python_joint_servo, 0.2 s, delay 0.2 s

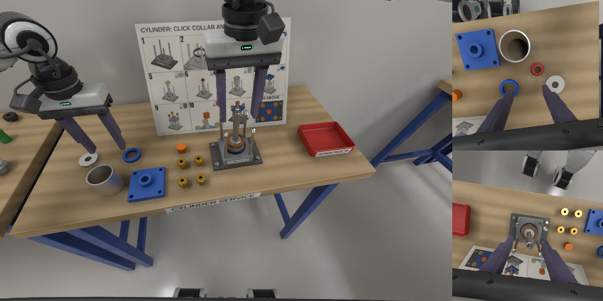R joints 115 11 -103 76 -65 89 -129, 487 -26 149, -1 -1 -100, -19 98 0, 63. L joints 99 59 -96 99 -86 91 -129, 466 321 54, 0 1 -100, -19 98 1, 65. Torso joints 278. Base. Head 0 50. Camera 147 1 423, 64 1 -77, 1 -100 0
right.servo_j([1.999, 0.192, -1.796, 1.332, -1.128, 1.553, -2.248])
right.gripper.move(0.063)
left.servo_j([1.728, 1.031, -1.684, 1.737, -1.493, 1.586, -2.248])
left.gripper.move(0.065)
torso.move(0.278)
base.move(0.000, 0.000, 0.000)
head.move(0.009, 0.878)

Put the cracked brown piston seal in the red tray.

right.servo_j([1.898, 0.200, -1.844, 1.401, -1.216, 1.434, -2.203])
left.servo_j([1.687, 0.920, -1.676, 1.737, -1.505, 1.550, -2.137])
